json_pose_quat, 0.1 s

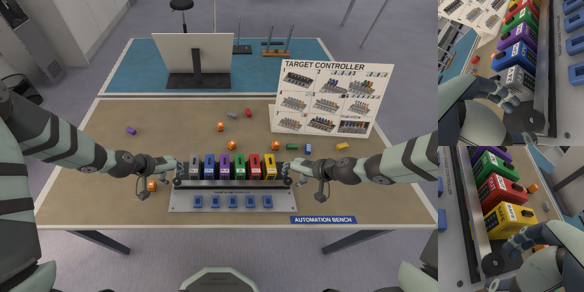R 446 -250 889, 1 5 -100, 78 63 4, 37, tips 13 14 105, 20 64 106, 5 64 105, -8 34 55. L 446 152 902, 1 -6 -100, -64 76 -5, 37, tips 13 -15 105, 20 -64 106, 5 -64 105, -8 -34 56. Base. Head 0 53. Camera 129 -1 1492, 61 0 -80, 0 -100 0
{"right": {"position": [0.446, -0.250, 0.889], "rotation": [0.009, -0.432, -0.901, -0.025], "gripper": 0.037, "thumb": [0.013, 0.014, 0.105], "index": [0.020, 0.064, 0.106], "middle": [0.005, 0.064, 0.105], "ring": [-0.008, 0.034, 0.055]}, "left": {"position": [0.446, 0.152, 0.902], "rotation": [0.008, 0.342, -0.939, 0.032], "gripper": 0.037, "thumb": [0.013, -0.015, 0.105], "index": [0.020, -0.064, 0.106], "middle": [0.005, -0.064, 0.105], "ring": [-0.008, -0.034, 0.056]}, "base": [0.000, 0.000, 0.000], "head": [-0.002, 0.918]}

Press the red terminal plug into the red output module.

{"right": {"position": [0.447, -0.249, 0.900], "rotation": [0.008, -0.344, -0.939, -0.026], "thumb": [0.013, 0.015, 0.104]}, "left": {"position": [0.446, 0.153, 0.902], "index": [0.020, -0.064, 0.105], "ring": [-0.008, -0.034, 0.055]}}
